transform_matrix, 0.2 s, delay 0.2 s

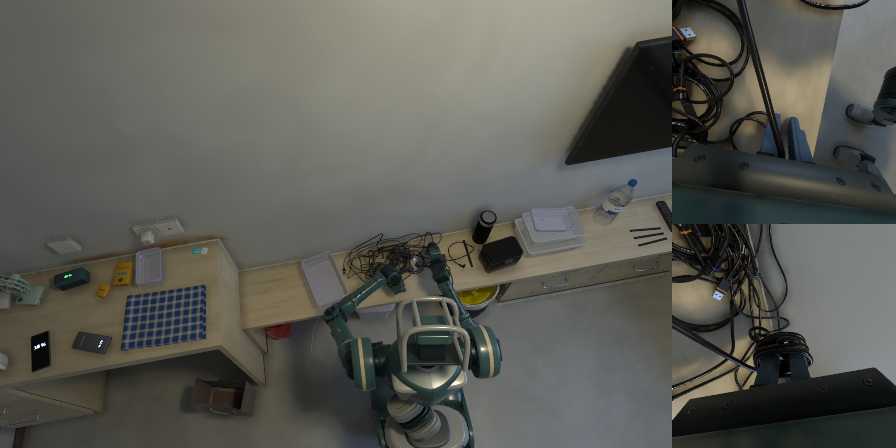R 595 -168 119, 86 -4 -51, 51 10 86, 14. L 461 -19 19, 2 -36 -93, -100 -6 0, 12. Base. Camera -318 226 1998, 51 2 -86, -8 -99 -7
right matrix: -0.018 0.509 0.861 0.595 0.994 0.100 -0.038 -0.168 -0.105 0.855 -0.508 0.119; gripper: 0.014
left matrix: 0.055 -0.998 0.018 0.461 -0.931 -0.058 -0.361 -0.019 0.362 0.003 -0.932 0.019; gripper: 0.012
base: 0.000 0.000 0.000

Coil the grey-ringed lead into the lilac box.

right matrix: -0.059 0.890 0.453 0.501 0.955 0.183 -0.235 -0.227 -0.292 0.418 -0.860 0.060; gripper: 0.000
left matrix: -0.118 -0.992 -0.041 0.459 -0.930 0.125 -0.346 -0.016 0.349 -0.002 -0.937 0.016; gripper: 0.011
